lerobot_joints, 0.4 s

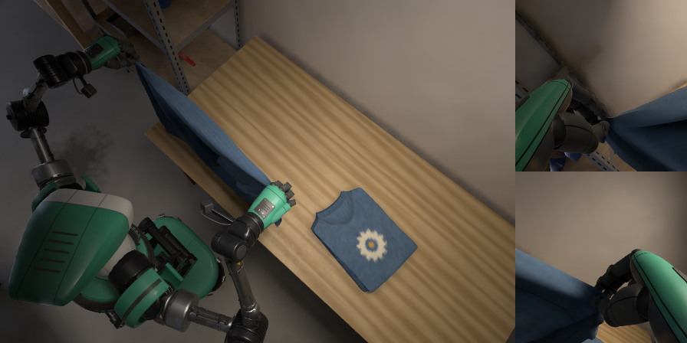R joints 114 66 -47 109 70 -89 35, 510 -294 1285, 48 1 -88, 88 1 48, 0, tips 16 44 122, 20 59 126, 3 58 126, -12 51 121, -28 53 109. L joints 139 65 -73 104 77 -85 38, 510 285 1314, 47 -1 -88, -88 -2 -47, 0, tips 16 -49 121, 22 -60 125, 4 -56 124, -13 -53 121, -28 -55 109. Torso joints 189. Base. Camera 329 -389 2077, 23 21 -95, 68 -73 0
{"right_j1.pos": 114.0, "right_j2.pos": 65.7, "right_j3.pos": -46.8, "right_j4.pos": 108.8, "right_j5.pos": 70.2, "right_j6.pos": -89.3, "right_j7.pos": 34.8, "right_grip.pos": 0, "right_thumb_x.pos": 15.9, "right_thumb_y.pos": 44.5, "right_thumb_z.pos": 122.1, "right_index_x.pos": 19.9, "right_index_y.pos": 59.1, "right_index_z.pos": 125.6, "right_middle_x.pos": 3.3, "right_middle_y.pos": 57.9, "right_middle_z.pos": 125.7, "right_ring_x.pos": -12.4, "right_ring_y.pos": 50.9, "right_ring_z.pos": 121.3, "right_little_x.pos": -28.0, "right_little_y.pos": 52.7, "right_little_z.pos": 109.1, "left_j1.pos": 139.2, "left_j2.pos": 65.2, "left_j3.pos": -72.9, "left_j4.pos": 103.6, "left_j5.pos": 77.1, "left_j6.pos": -85.1, "left_j7.pos": 38.3, "left_grip.pos": 0, "left_thumb_x.pos": 16.4, "left_thumb_y.pos": -48.7, "left_thumb_z.pos": 120.6, "left_index_x.pos": 22.0, "left_index_y.pos": -60.4, "left_index_z.pos": 125.5, "left_middle_x.pos": 4.1, "left_middle_y.pos": -55.8, "left_middle_z.pos": 124.4, "left_ring_x.pos": -12.6, "left_ring_y.pos": -53.0, "left_ring_z.pos": 121.4, "left_little_x.pos": -27.6, "left_little_y.pos": -54.7, "left_little_z.pos": 109.2, "t1.pos": 188.5, "forward.pos": 0.0, "left.pos": 0.0, "turn_left.pos": 0.0}

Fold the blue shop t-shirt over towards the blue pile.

{"right_j1.pos": 120.3, "right_j2.pos": 62.4, "right_j3.pos": -46.4, "right_j4.pos": 104.9, "right_j5.pos": 68.6, "right_j6.pos": -90.9, "right_j7.pos": 33.1, "right_grip.pos": 1, "right_thumb_x.pos": 21.2, "right_thumb_y.pos": 80.9, "right_thumb_z.pos": 98.9, "right_index_x.pos": 19.5, "right_index_y.pos": 32.7, "right_index_z.pos": 113.2, "right_middle_x.pos": 4.6, "right_middle_y.pos": 43.8, "right_middle_z.pos": 118.9, "right_ring_x.pos": -12.4, "right_ring_y.pos": 50.8, "right_ring_z.pos": 121.3, "right_little_x.pos": -27.9, "right_little_y.pos": 52.7, "right_little_z.pos": 109.1, "left_j1.pos": 143.8, "left_j2.pos": 61.3, "left_j3.pos": -70.9, "left_j4.pos": 97.9, "left_j5.pos": 76.0, "left_j6.pos": -86.7, "left_j7.pos": 36.4, "left_grip.pos": 0, "left_thumb_x.pos": 21.3, "left_thumb_y.pos": -80.3, "left_thumb_z.pos": 99.6, "left_index_x.pos": 20.0, "left_index_y.pos": -34.7, "left_index_z.pos": 113.8, "left_middle_x.pos": 4.8, "left_middle_y.pos": -45.1, "left_middle_z.pos": 118.9, "left_ring_x.pos": -12.6, "left_ring_y.pos": -53.4, "left_ring_z.pos": 121.4, "left_little_x.pos": -27.6, "left_little_y.pos": -54.7, "left_little_z.pos": 109.3, "t1.pos": 188.2, "forward.pos": 0.0, "left.pos": 0.0, "turn_left.pos": 0.0}
